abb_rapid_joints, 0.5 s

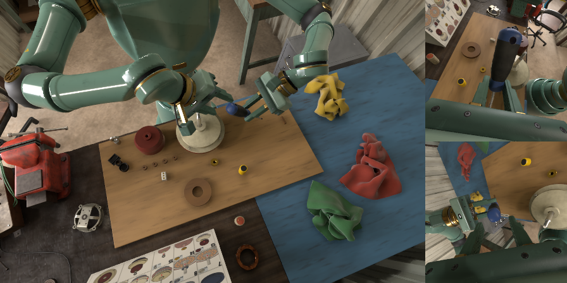R joints 99 25 -76 94 128 -77 -90, 500 39 334, 0 67 -74, -1 -74 -67, 49. L joints 71 47 -54 101 130 -88 -17, 503 127 244, 0 -70 -71, -100 -2 1, 26. Torso joints 292. Base. Camera 770 -78 801, -36 13 -93, 34 94 0
T_ROB_R: MoveAbsJ [99.3,25.4,-75.9,94.4,127.8,-76.6,-90.5], vmax, fine, tool0;
T_ROB_R: g_MoveTo 49.5;
T_ROB_L: MoveAbsJ [70.7,46.7,-53.8,101.2,129.7,-88.5,-16.7], vmax, fine, tool0;
T_ROB_L: g_MoveTo 26.3;
Set_torso [291.8];
Set_base [0.0,0.0,0.0];

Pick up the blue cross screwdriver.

T_ROB_R: MoveAbsJ [98.7,24.4,-76.2,94.0,126.5,-75.8,-90.4], vmax, fine, tool0;
T_ROB_L: MoveAbsJ [70.5,46.4,-53.5,101.4,130.1,-88.4,-17.7], vmax, fine, tool0;
T_ROB_L: g_MoveTo 0.0;
